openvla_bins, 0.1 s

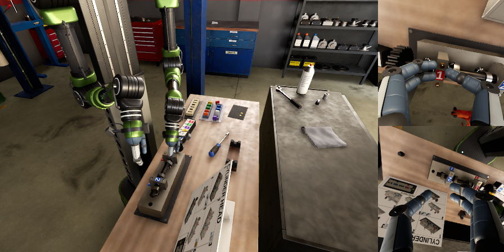R -167 102 667, 3 78 62, -13 -61 78, 35, tips 0 -27 146, 12 25 147, -12 25 147. L -70 132 924, 3 78 63, -19 62 -76, 14, tips 0 16 129, 12 -16 131, -12 -15 130. Base. Camera 1599, -2 -79 -62

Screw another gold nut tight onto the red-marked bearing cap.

128 128 128 128 128 128 70 128 128 128 128 128 128 128 128 128 128 129 129 128 128 128 28 128 128 128 128 128 128 128 128 128 128 128 128
